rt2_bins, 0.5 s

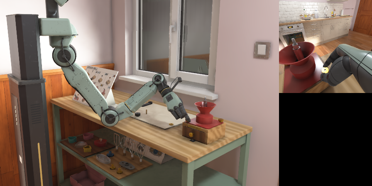R 580 -401 101, 46 -39 -80, -65 -76 0, 8, tips 16 37 148, 21 75 150, 8 54 76, -13 51 67. Base. Camera -444 -1419 573, 56 80 -23, 82 -57 0

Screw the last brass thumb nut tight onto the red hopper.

0 128 128 128 129 129 127 233 123 107 135 126 151 137 128 128 128 128 128 128 128 128 128
